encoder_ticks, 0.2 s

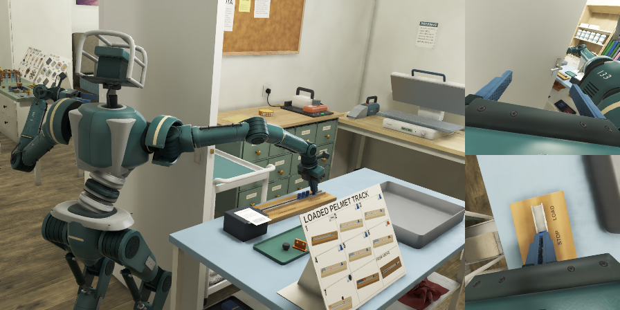R joints -59 116 17 52 -49 44 -1, 491 -697 58, 35 -20 -92, -48 -88 1, 4. L joints 1 44 54 133 -46 83 -21, 273 268 337, 36 -93 -7, -93 -36 3, 110. Torso joints 320. Base. Camera -1401 -961 796, 90 31 -31, 35 -93 8
1380,3371,2244,2635,1488,2544,2038,4,2055,2546,2665,3559,1523,2989,1814,110,320,0,0,2048

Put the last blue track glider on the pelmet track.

1367,3372,2249,2630,1494,2542,2034,0,2055,2547,2662,3560,1522,2987,1815,110,320,0,0,2048
